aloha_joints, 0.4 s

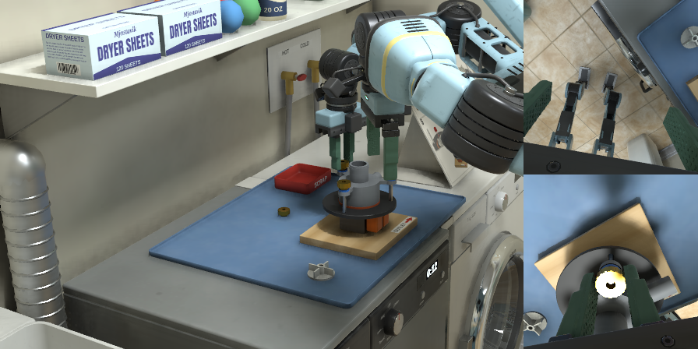R joints 0 110 23 111 -74 80 -97, 420 -442 153, 0 0 -100, -82 -57 0, 27. L joints 141 9 -85 87 -65 100 -99, 431 -21 306, 0 0 -100, 0 -100 0, 110. Torso joints 420. Base. Camera 735 1301 794, -7 -93 -35, -99 10 -5
[2.454, 0.151, -1.475, 1.512, -1.137, 1.746, -1.720, 1.00, -0.005, 1.922, 0.409, 1.940, -1.295, 1.404, -1.687, 0.24, 0.420, 0.000, 0.000, 0.000]

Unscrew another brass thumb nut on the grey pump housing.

[2.451, 0.152, -1.476, 1.514, -1.138, 1.745, -1.720, 1.00, -0.033, 1.904, 0.447, 1.940, -1.310, 1.422, -1.999, 0.38, 0.421, 0.000, 0.000, 0.000]
